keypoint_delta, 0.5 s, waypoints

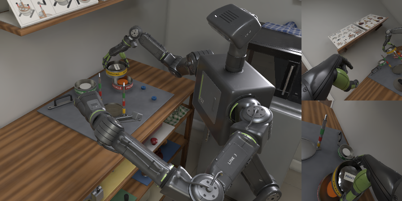R -156 787 1489, -2 100 1, -99 -2 -15, 96, tips 15 -18 120, 21 109 123, 4 111 124, -13 108 122, -28 101 104. L -178 590 815, -35 71 62, 35 71 -61, 23, tips 15 -20 125, 15 -74 125, 6 -43 74, -9 -40 66, -21 -39 60. Base. Camera 933, 3 56 83, 100 -5 0

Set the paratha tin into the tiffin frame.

R541502395485501525512500465t497510502i498492503m501492501r502492502l500500500 L500500500500500500500500500t500500500i500500500m500500499l500500500 B500500500
